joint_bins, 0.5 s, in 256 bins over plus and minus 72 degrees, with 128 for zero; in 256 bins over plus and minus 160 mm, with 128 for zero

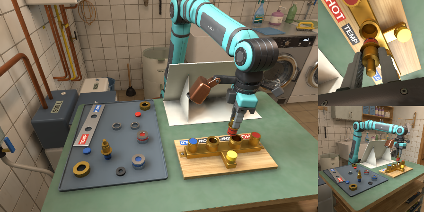R joints -7 8 89 -1 83 110, 736 83 977, 0 -1 -100, 98 -22 0, 25. Base. Camera 1201 -222 1392, -81 10 -58, 12 99 0

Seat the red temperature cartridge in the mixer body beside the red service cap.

127 129 128 128 127 129 30 128 128 128
